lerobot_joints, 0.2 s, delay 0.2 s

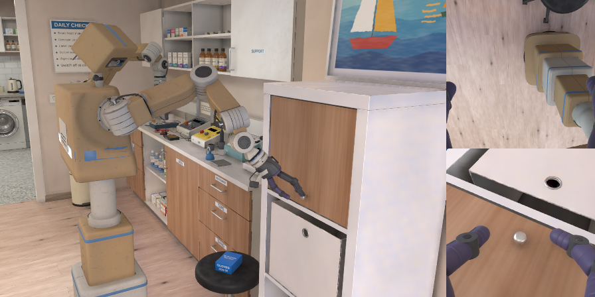R joints 114 1 121 105 44 -27 68, 474 -577 1141, 62 -33 -72, 0 91 -41, 60, tips 0 -39 146, 0 37 146. L joints 143 34 -118 106 -84 41 -116, 352 279 1284, 0 0 -100, 0 -100 0, 126, tips 0 75 146, 0 -74 147. Torso joints 662. Camera -287 -1518 1578, 46 85 -24, 88 -48 0
{"right_j1.pos": 114.3, "right_j2.pos": 1.4, "right_j3.pos": 120.7, "right_j4.pos": 104.6, "right_j5.pos": 43.6, "right_j6.pos": -27.2, "right_j7.pos": 68.3, "right_grip.pos": 47, "right_thumb_x.pos": 0.0, "right_thumb_y.pos": -39.0, "right_thumb_z.pos": 145.7, "right_index_x.pos": 0.0, "right_index_y.pos": 37.4, "right_index_z.pos": 146.4, "left_j1.pos": 142.6, "left_j2.pos": 33.8, "left_j3.pos": -117.5, "left_j4.pos": 106.4, "left_j5.pos": -83.7, "left_j6.pos": 41.5, "left_j7.pos": -115.8, "left_grip.pos": 100, "left_thumb_x.pos": 0.0, "left_thumb_y.pos": 74.6, "left_thumb_z.pos": 146.0, "left_index_x.pos": 0.0, "left_index_y.pos": -74.0, "left_index_z.pos": 146.6, "t1.pos": 662.4}

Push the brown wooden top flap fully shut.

{"right_j1.pos": 120.0, "right_j2.pos": 3.0, "right_j3.pos": 117.5, "right_j4.pos": 117.4, "right_j5.pos": 51.5, "right_j6.pos": -29.9, "right_j7.pos": 53.7, "right_grip.pos": 48, "right_thumb_x.pos": 0.0, "right_thumb_y.pos": -38.4, "right_thumb_z.pos": 145.6, "right_index_x.pos": 0.0, "right_index_y.pos": 38.2, "right_index_z.pos": 146.0, "left_j1.pos": 142.6, "left_j2.pos": 33.8, "left_j3.pos": -117.6, "left_j4.pos": 106.2, "left_j5.pos": -83.8, "left_j6.pos": 41.5, "left_j7.pos": -116.0, "left_grip.pos": 100, "left_thumb_x.pos": 0.0, "left_thumb_y.pos": 74.6, "left_thumb_z.pos": 146.0, "left_index_x.pos": 0.0, "left_index_y.pos": -74.0, "left_index_z.pos": 146.6, "t1.pos": 662.1}
